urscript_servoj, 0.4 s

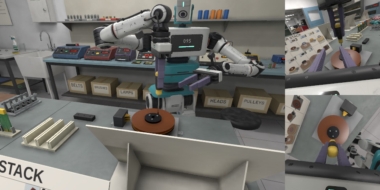R joints 104 53 -83 101 102 -106 -36, 449 -267 232, 1 0 -100, -100 7 -1, 29. L joints 58 31 -74 116 -143 22 22, 451 -141 209, 35 -92 -16, -94 -34 -9, 52. Torso joints 386. Base. Camera 1046 -474 463, -89 20 -41, 22 97 -1
servoj([1.8168, 0.9179, -1.4450, 1.7589, 1.7719, -1.8474, -0.6248]) # right
rq_move(198) # right
servoj([1.0049, 0.5416, -1.2901, 2.0303, -2.4988, 0.3790, 0.3830]) # left
rq_move(152) # left
set_torso([0.386])
set_base([0.000, 0.000, 0.0000])

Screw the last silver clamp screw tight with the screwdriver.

servoj([1.7659, 0.9262, -1.3884, 1.7706, 1.7501, -1.8642, -1.5746]) # right
rq_move(217) # right
servoj([1.0034, 0.5418, -1.2903, 2.0297, -2.5000, 0.3775, 0.3824]) # left
set_torso([0.387])
set_base([0.000, 0.000, 0.0002])
